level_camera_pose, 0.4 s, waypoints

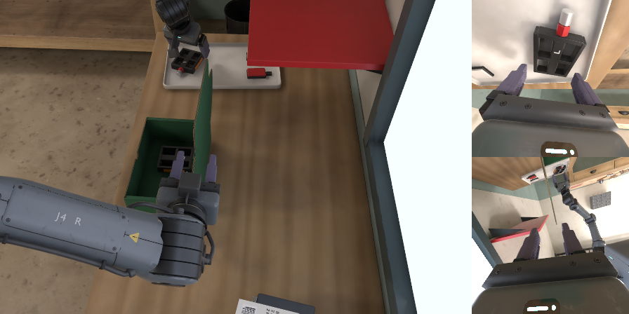R -69 648 520, 6 20 98, -99 -8 8, 45. L -134 893 1156, 15 91 38, -93 0 36, 89. Base. Camera 937, 0 77 64, 100 0 0
R483662380506520598401492508045 L467723539515591538407500536089 B500500500

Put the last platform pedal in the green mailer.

R483662380506520598401491508045 L466728539515592537407500537064
